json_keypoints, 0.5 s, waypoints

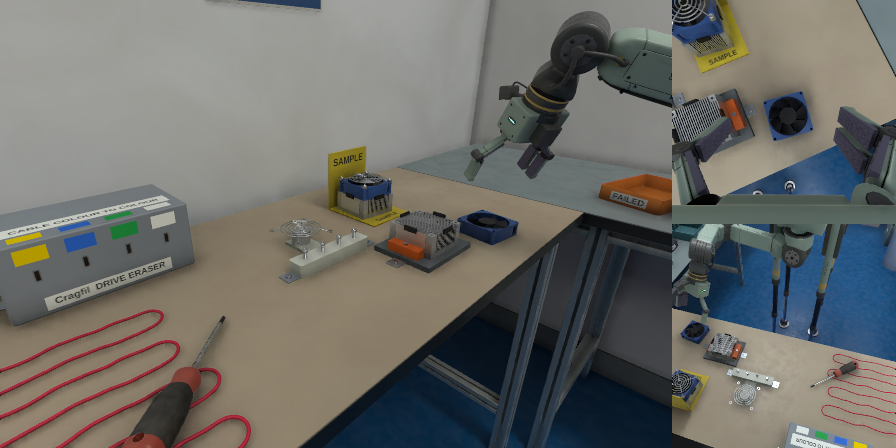R 666 -282 925, 43 -15 -89, -32 -95 0, 120. Base. Camera 314 400 1128, 71 -59 -40, -64 -77 1
{"arm": {"points": [614.9, -264.1, 1032.5, 688.8, -215.3, 925.4, 643.6, -347.8, 925.3]}, "base": [0.0, 0.0, 0.000]}

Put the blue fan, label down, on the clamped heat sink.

{"arm": {"points": [619.3, -278.4, 1027.2, 696.7, -233.1, 921.1, 646.9, -363.9, 921.2]}, "base": [-0.1, 0.0, 0.000]}
